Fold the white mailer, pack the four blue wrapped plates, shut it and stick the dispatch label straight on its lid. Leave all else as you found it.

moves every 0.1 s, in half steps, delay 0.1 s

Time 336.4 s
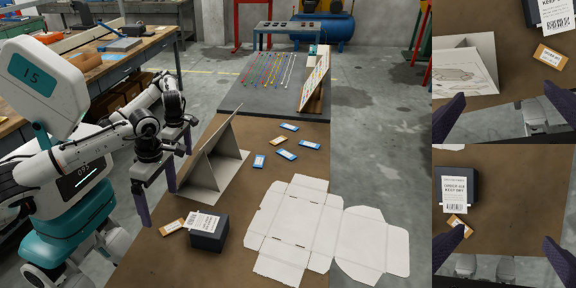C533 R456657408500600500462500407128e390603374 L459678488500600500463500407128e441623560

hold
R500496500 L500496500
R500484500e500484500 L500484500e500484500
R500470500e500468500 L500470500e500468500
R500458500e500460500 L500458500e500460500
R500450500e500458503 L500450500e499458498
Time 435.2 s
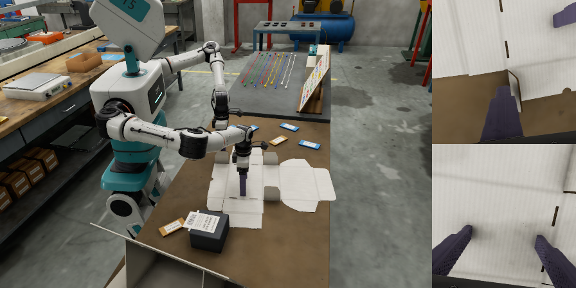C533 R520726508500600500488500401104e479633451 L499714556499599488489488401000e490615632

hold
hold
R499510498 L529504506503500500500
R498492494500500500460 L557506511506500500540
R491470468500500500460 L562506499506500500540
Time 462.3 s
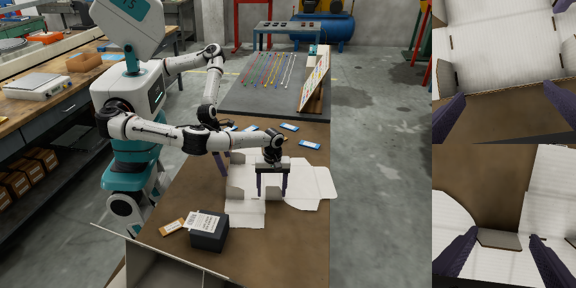C533 R546717486502600499400502509084e480631455 L503708523526596497489500401128e495607590

R471472504
R463476503
R456480504e487474469 Le503514500
R449486505
R446494504
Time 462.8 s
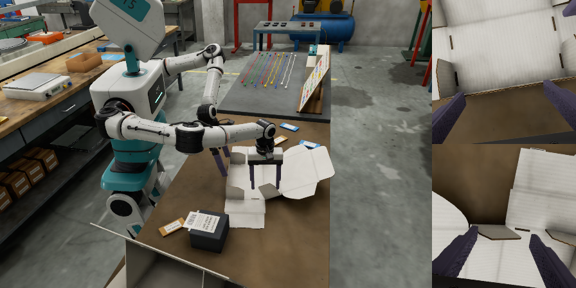C533 R538709487504600499400504509085e476624445 L503708523526596497489500401128e495607590

R443502504
R443508504
R444516503
R449522502
R462526501
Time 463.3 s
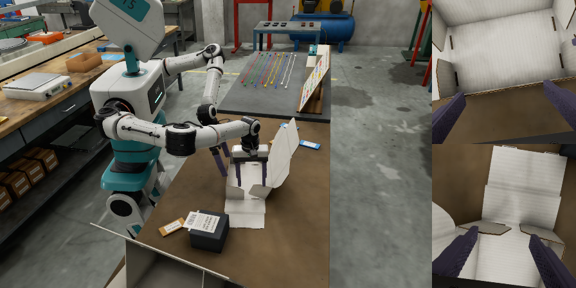C533 R524707488504600500400504508084e471621437 L503708523526596497489500401128e494608590

R472526501
R476526500
R480526499
R483528499
R485530497
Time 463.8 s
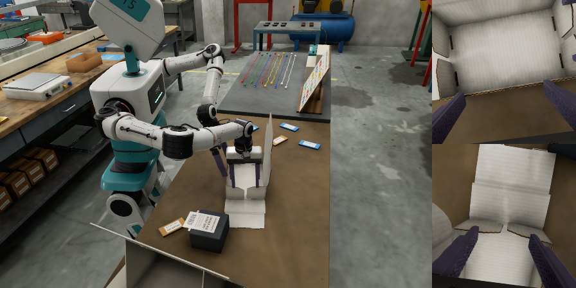C533 R521709489504600500400504509082e470621435 L503708523526596497489500401128e495607590

hold
L508516501500500503460
L512486511500500506460
L518452527499500508460
R487530498 L527448550501500510500
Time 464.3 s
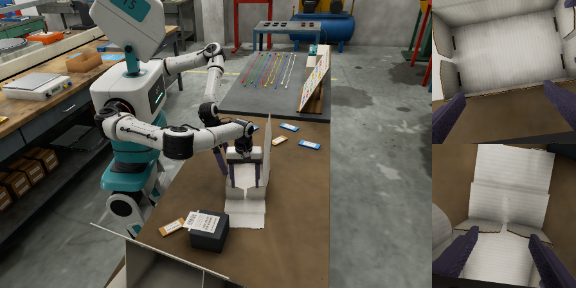C533 R520709489502600500400502509083e470622435 L505704526523597497489500401124e494605595

L534470573502498509460
L541488584502498509460
L542494585502500509460e490496580
L543498584502500509460
L543500584502498509460
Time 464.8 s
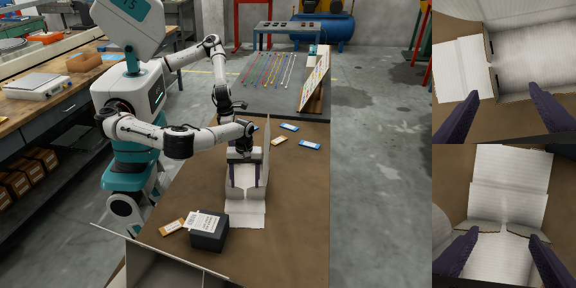C533 R520709489501600500400501509083e470622436 L515699548515599498489499401060e492603618

L543506587502498509460
L543508587501498507460
L542510585502498506460
L539518582504500507462e483510544
L532536580502500509500
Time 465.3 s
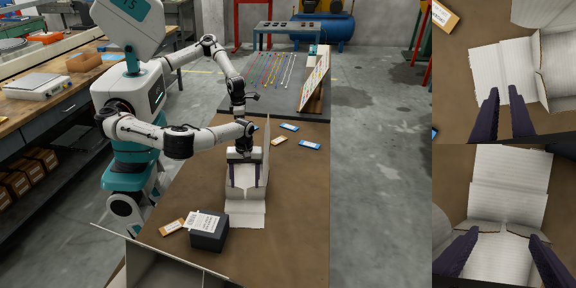C533 R520709489501600500400501509083e470622436 L525701573508600499490500400000e487608635

L524552574502498509500
L513566568502498509500
L508570559502498506500
L505560546501498504500
L502544533
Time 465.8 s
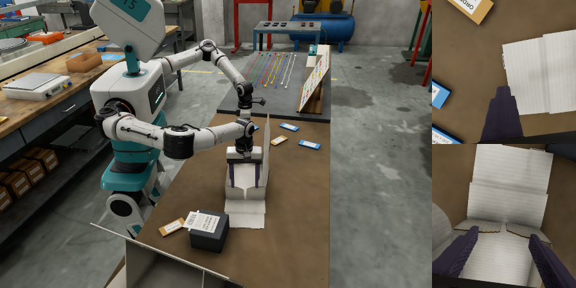C533 R520709489501600500400501509083e470622436 L529717591500600500492500400000e484617642

L502524514501500502500
hold
L502500499
hold
L502504499
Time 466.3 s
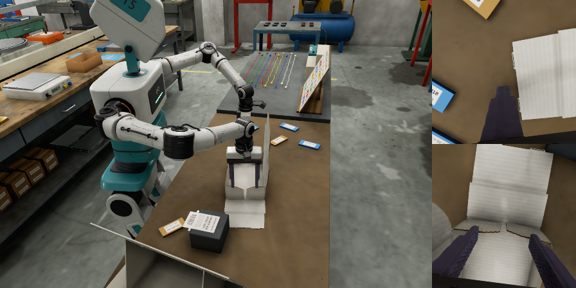C533 R520709489501600500400501509083e470622436 L529720593500600500492500400000e484619643

L505520496
L508534491
L505532490
L502522490
L501512486
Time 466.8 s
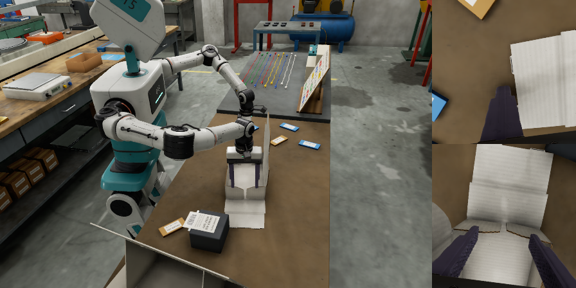C533 R520709489501600500400501509083e470622436 L529726591500600500492500400000e486622640

L500500482497500500500
L500484482490502501500
L501466489486500502500e486486523
L501458483479500503500e479486531
L500458476473500502500
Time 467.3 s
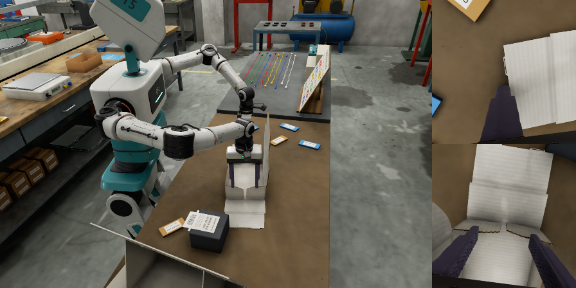C533 R520709489501600500400501509083e470622436 L529720588499600490492490401000e484620644

L498462464471500504500
L496468456473500502500
L497480450473500502500
L497494447474502504500
L497512450477502504500
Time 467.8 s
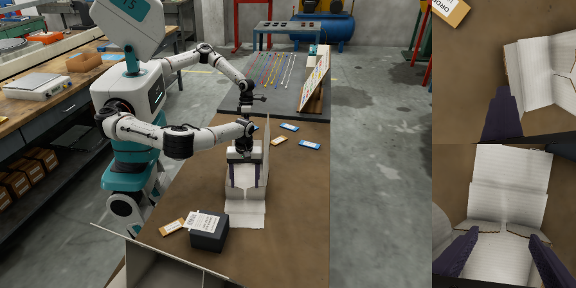C533 R520709489501600500400501509083e470622436 L528711579497594466492466406000e479622650

L496532456481500503500
L498556467490500501500
L500560479
L498546486
L500538487
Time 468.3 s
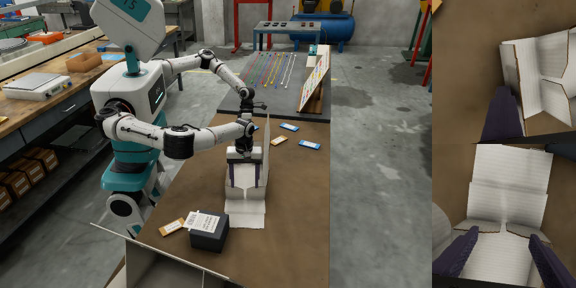C533 R520709489501600500400501509083e470622436 L528722572496591458492458410000e481630647

L498510483e510498487
L499482477497500500520
L498466473490500501500
L498460476484500503540
L497468479481502503540
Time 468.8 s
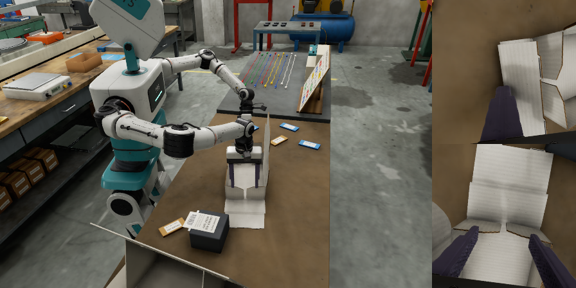C533 R520709489501600500400501509083e470621436 L528717569496588453493453412014e481629648

L498482476481502503540
L497490466484500503530
L495494454489500502500
L495502467
hold
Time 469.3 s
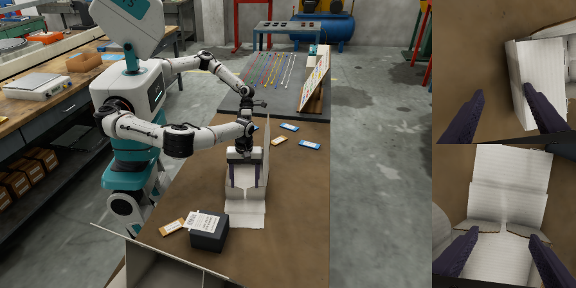C533 R520709489501600500400501509083e471621436 L527712562495581442493442419066e480631649

L499514496
hold
L500514497
L499506490
L497498481
L498494476
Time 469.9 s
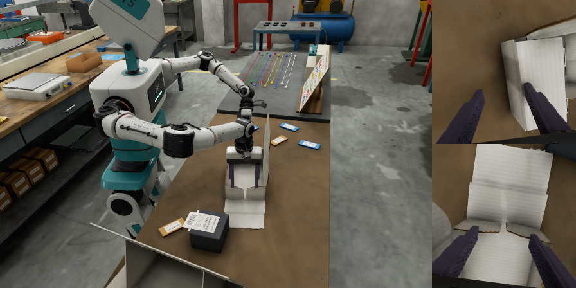C533 R520709489501600500400501509083e470621436 L527711560495581442493441419065e480631648

L498492476
L499498477
L500504479
L499498474
L500490469503500500494
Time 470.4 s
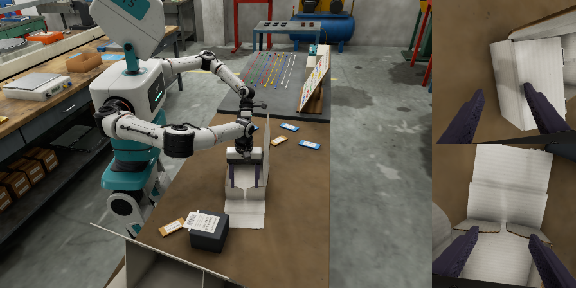C533 R520709489501600500400501509083e470621436 L526710554495582443493443418065e483630645

L497490460514500498500
L497498460527500498487
L500506466533500498500
L502512477536500496491e534456420
L502516487536500496500e527458421
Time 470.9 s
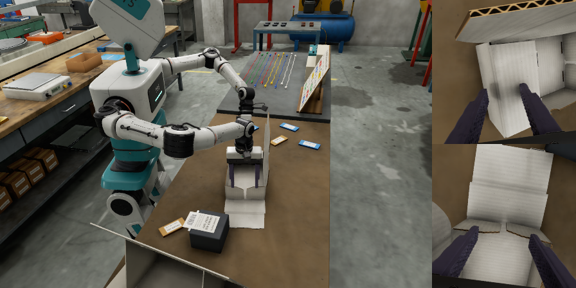C533 R520709489501600500400501509083e470621436 L525709545496592460492460409050e492620629

L503520495537500497500
L503524500537500497500
L503528500534500494489
L503534503527498485500
L504540505518498474490
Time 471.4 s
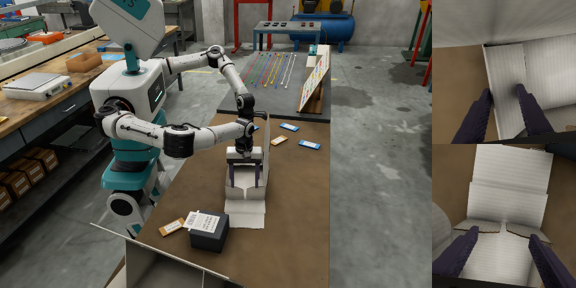C533 R520709489501600500400501509083e470621436 L526714544501600493492493401040e496615609

L505540512508500469490
L505536509498500467490e498492504
L505526512496500464488e500508516
L505518512497500466500e501520520
L502512509495500470500e501530520
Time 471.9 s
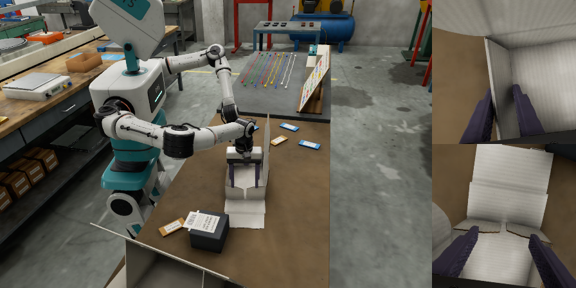C533 R520709489501600500400501509083e470621436 L527721546533595498492500400019e496614609

L504510507498500476500e502536517
L504508507500500487491e500526513
Le500512506
hold
hold
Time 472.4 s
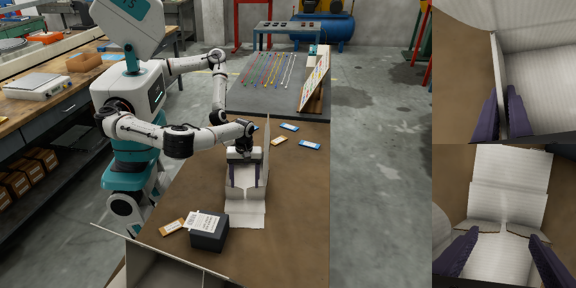C533 R520709489501600500400501509083e470621436 L527722547547588496491500400012e496619611

L504504502500500500497
hold
hold
hold
hold
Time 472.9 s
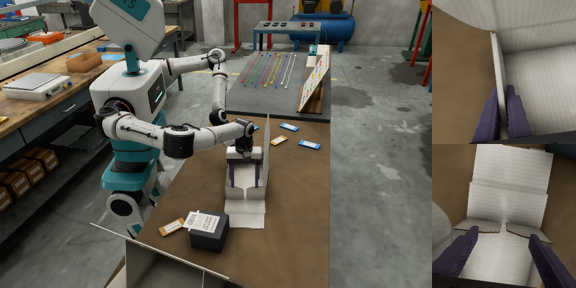C533 R520709489501600500400501509083e470621436 L527722548547588495491499400010e496619612

L503502500501500502496
L503502500501500502509
hold
hold
R490516498
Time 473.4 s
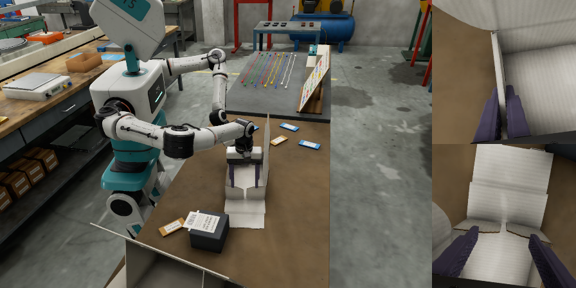C533 R520709489501600500400501509083e470621436 L527722548547588496491500400008e496619612

R490514498
hold
R500500500500500500500 L500500500
hold
hold
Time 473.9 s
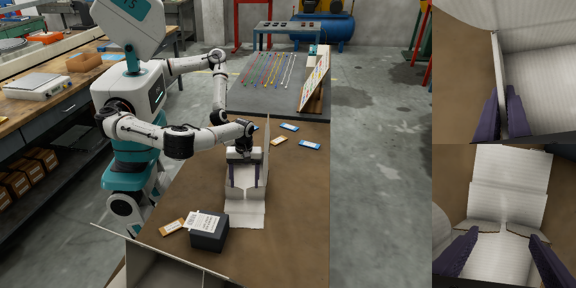C533 R520709489500600500400500509084e470621436 L527722548546588496491500400010e496619612

hold
hold
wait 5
R500476500
R500450500
R502440499
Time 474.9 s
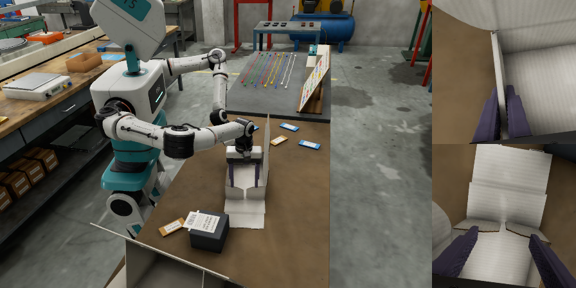C533 R520705489501600500400501509084e470619435 L527722548546589496491500400010e496619612

R500446500
R500468500
hold
hold
hold
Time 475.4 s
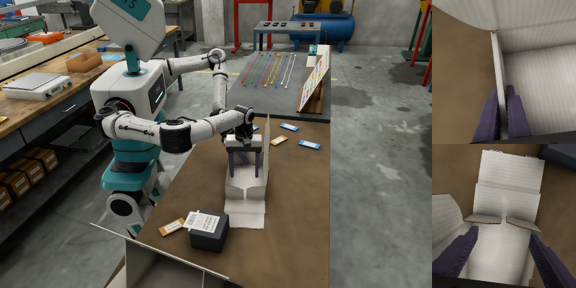C533 R520696489501600500400501509084e469615435 L527722548546589496491500400010e496619612

hold
hold
R497498500
hold
R498498501
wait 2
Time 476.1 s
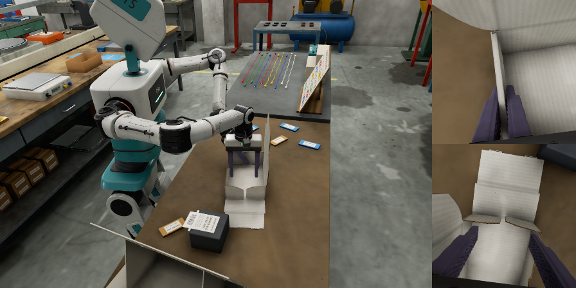C533 R519695489501600500400501509084e469615434 L527722548546589496491500400010e496619612

R508500519503486497460
R514500538505472493460
R515500545505466493460
R516500547505466493500
R518500545506468492460
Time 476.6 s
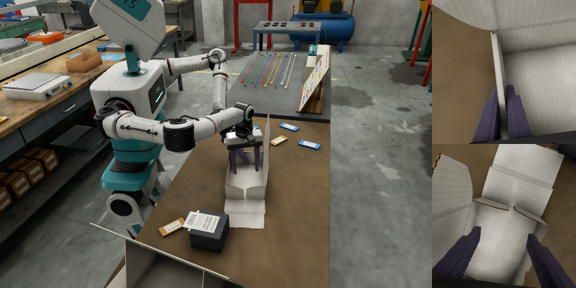C533 R523695498505600504401505485054e472616438 L527722548546589496491500400010e496619612

R517500544508466493466
R517500544508466493500
R515500545506468492500
R515500545506468492500
R514500546506468492500
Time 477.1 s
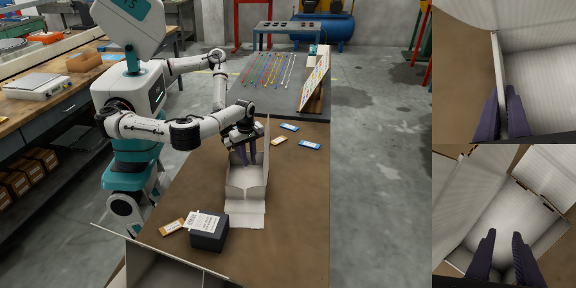C533 R527695511509599513412514455020e475619444 L527722548546589496491500400010e496619612

R512502545505468493500
R512502545505466493500e512506524
R511504546506466492500e511504522
R509504545506468492500
R508506546508468493500
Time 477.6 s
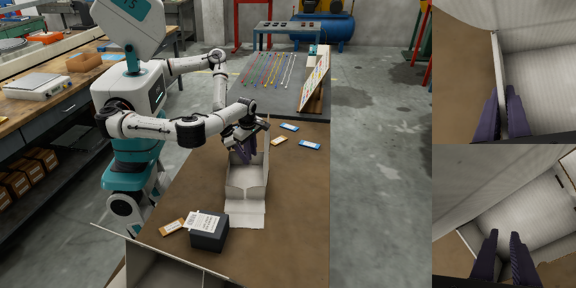C533 R530696524510597521432522430020e478621450 L527722548546589496491500400010e496619612

R508506546508468493500
R506508547506466492500
R508506546506466492500
R508508546505468493500
R508506546505468493500
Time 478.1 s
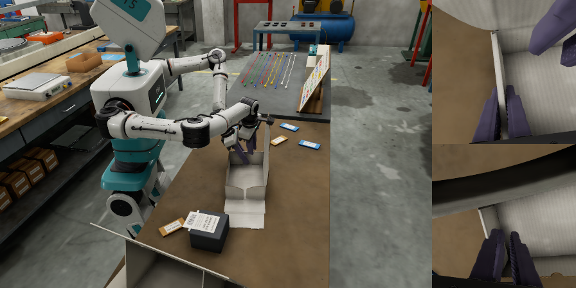C533 R532698537508595530459530414020e481626457 L527722548546589496491500400010e496619612

R506506547506468492500
R507508544506468492500
R507508544506466492500
R505510543505468493500
R504520526505482496500
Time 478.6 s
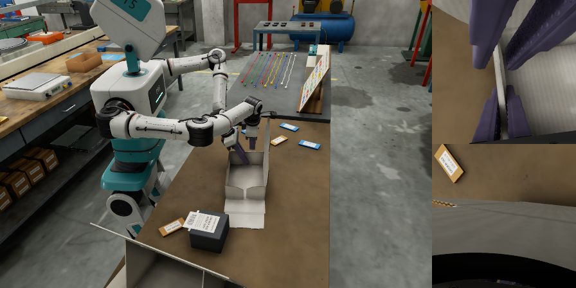C533 R533700549503593536490537407020e483631467 L527722548546589496491500400009e496619612

R502532509
R502536499
R500534500
R500530500
R499538498
